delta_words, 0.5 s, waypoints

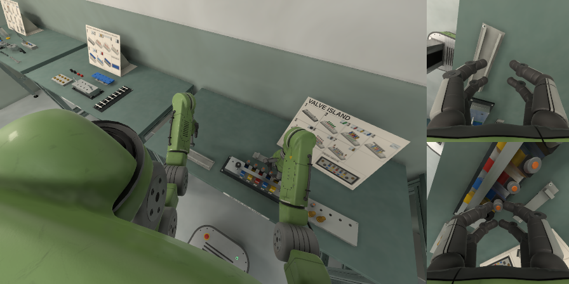R 287 678 301, 1 100 0, -15 0 99, 14, tips 18 -14 146, 18 16 146, -18 8 144, -18 -8 144. L -119 682 491, 0 100 0, 18 0 98, 38, tips 18 27 147, 18 -27 147, -18 -27 147, -18 27 147. Base. Camera 783, 0 82 57, 100 0 0

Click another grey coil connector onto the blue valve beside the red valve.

R down 3 tipaway 0 close 14t500528485i500462477m500469480r500531480 L right 0i500500500m500500500r500500500 B500500500
